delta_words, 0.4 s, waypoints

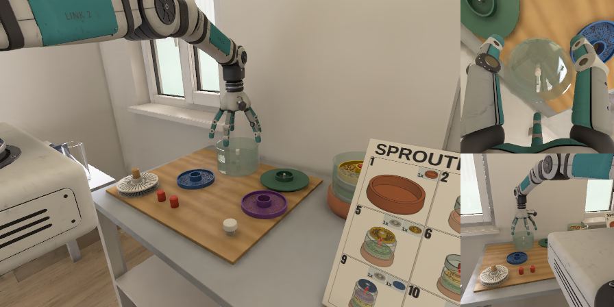R 7 291 924, 0 100 0, -74 0 67, 158, tips 0 -90 147, 85 -27 147, 53 73 147, -53 73 147, -86 -28 147. Base. Camera 434, -2 36 93, 100 6 0

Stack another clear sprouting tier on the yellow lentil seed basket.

R left 2 down 34 away 2 tipaway 0t500502500i500500500m500500500r501498500l502501500 B500499500
